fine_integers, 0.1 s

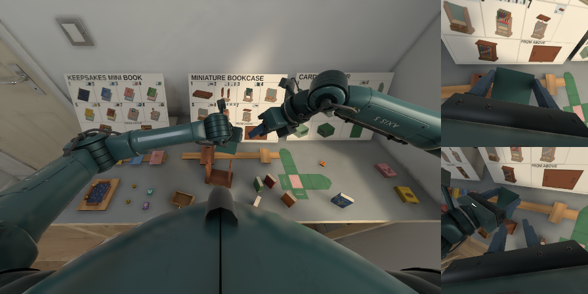R 438 -116 214, 30 44 -84, 44 -85 -29, 34. L 509 -32 132, 62 -19 -76, -26 -96 3, 79. Base. Head 0 50. Camera 107 0 540, 65 0 -76, 0 -100 0
43761,-11629,21425,-26383,-5453,-5648,3381,50902,-3211,13160,28169,-3603,10352,7862,0,0,0,-1,8682

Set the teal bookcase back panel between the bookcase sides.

44050,-7877,23662,-24915,-5929,-5081,3381,49840,-2185,15561,26745,-5137,11653,7593,-5,3,1,-3,8682
